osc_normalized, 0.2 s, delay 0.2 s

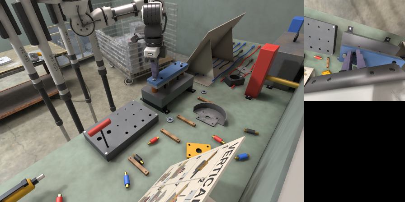R 661 -50 995, 0 1 -100, -24 97 0, 14. Base. Camera 966 -596 1343, -41 67 -62, 87 48 -5

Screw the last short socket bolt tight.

[0.000, 0.000, 0.000, 0.002, 0.000, 0.637, 0.75, 0.000, 0.000, 0.000]
